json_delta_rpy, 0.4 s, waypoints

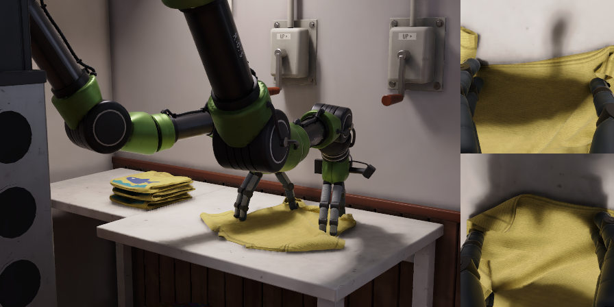R 683 -102 17, 0 0 -100, -95 -33 0, 126, tips 0 -74 146, 12 72 147, -12 73 147. L 667 70 17, 0 0 -100, 93 -37 0, 126, tips 0 73 146, 12 -73 147, -12 -72 147. Base. Camera -561 -830 431, 76 62 -18, 63 -77 -1

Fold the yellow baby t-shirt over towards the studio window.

{"right": {"position": {"x": -8.0, "y": -0.7, "z": -1.8}, "rotation": {"roll": 0.0, "pitch": 0.1, "yaw": 0.0}, "thumb": {"thumb_x": 0.0, "thumb_y": 2.5, "thumb_z": 0.2}, "index": {"index_x": 0.0, "index_y": 0.5, "index_z": 0.1}, "middle": {"middle_x": 0.0, "middle_y": 0.0, "middle_z": -1.0}}, "left": {"position": {"x": -16.6, "y": 8.2, "z": -2.3}, "rotation": {"roll": 0.1, "pitch": 0.1, "yaw": 0.0}, "thumb": {"thumb_x": 0.0, "thumb_y": -1.4, "thumb_z": 0.4}, "index": {"index_x": 0.0, "index_y": -0.5, "index_z": 0.1}, "middle": {"middle_x": 0.0, "middle_y": -0.8, "middle_z": 0.2}}}
